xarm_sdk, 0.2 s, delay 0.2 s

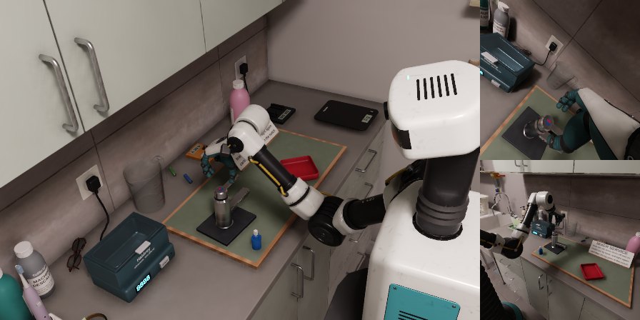R 561 -326 211, 1 -1 -100, 100 -7 1, 55, tips 15 12 125, 24 82 125, 6 82 125, -10 40 67, -21 39 59. Base. Camera -8 564 1022, 40 -71 -59, -89 -45 -7
arm.set_servo_cartesian([561.3, -326.0, 210.8, 179.3, 0.3, 85.8])
arm.set_gripper_position(488)
arm.move_thumb(15.0, 11.8, 124.5)
arm.move_index(23.7, 81.8, 125.3)
arm.move_middle(6.0, 82.1, 125.0)
arm.move_ring(-9.7, 40.2, 66.6)
arm.move_little(-21.3, 38.6, 59.4)
base.move(0.0, 0.0, 0.0)

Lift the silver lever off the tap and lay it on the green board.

arm.set_servo_cartesian([567.2, -326.4, 204.1, 179.1, -0.2, 85.3])
arm.set_gripper_position(492)
arm.move_thumb(15.1, 11.5, 124.5)
arm.move_index(23.5, 81.7, 125.5)
arm.move_middle(6.0, 82.4, 125.5)
arm.move_ring(-9.8, 40.7, 66.3)
arm.move_little(-21.1, 38.5, 59.3)
base.move(0.1, 0.0, 0.0)
